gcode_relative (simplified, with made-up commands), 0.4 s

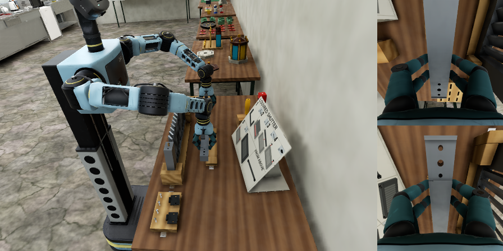R 483 -70 167, 1 0 -100, -100 1 -1, 32, tips 19 -23 130, 19 25 131, -19 24 131, -19 -24 131. L 488 289 166, 1 0 -100, -100 1 -1, 31, tips 18 23 130, 19 -25 131, -19 -25 131, -19 23 131. Base. Camera 528 -900 892, -11 80 -59, 99 8 -8

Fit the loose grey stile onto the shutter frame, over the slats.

T1 G91 G1 X-61.5 Y0.9 Z65.8 A0.0 B0.0 C0.0 S17.1
T2 G91 G1 X-61.9 Y0.7 Z65.0 A0.0 B0.0 C0.0 S16.8
